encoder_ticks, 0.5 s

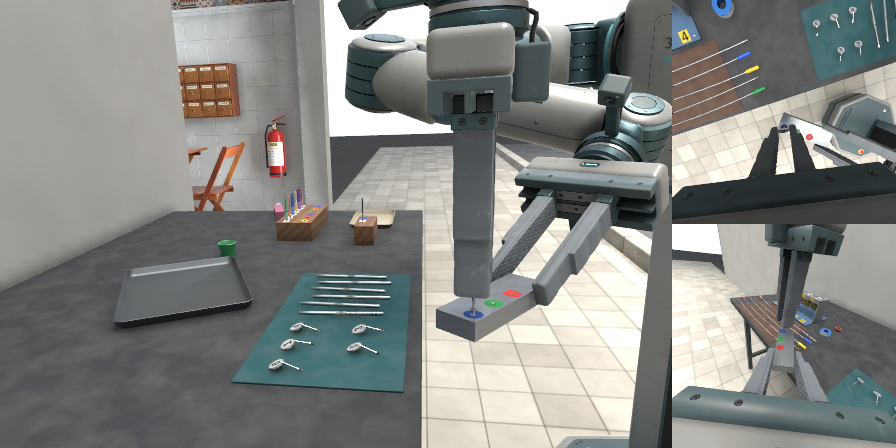R joints 89 16 -107 123 18 -100 -70, 659 -10 162, 90 0 -43, 0 -100 0, 36. L joints 98 3 -94 53 -82 93 -11, 743 -1 193, -1 1 -100, -87 -49 0, 20. Torso joints 664. Camera 1046 198 322, -63 -74 -24, -75 66 -4
3056,2234,835,3445,2257,914,1252,36,3164,2085,981,2649,1117,3102,1921,20,664

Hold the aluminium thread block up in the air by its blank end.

3055,2234,834,3445,2253,912,1255,26,3152,2088,1008,2653,1094,3115,1135,0,664
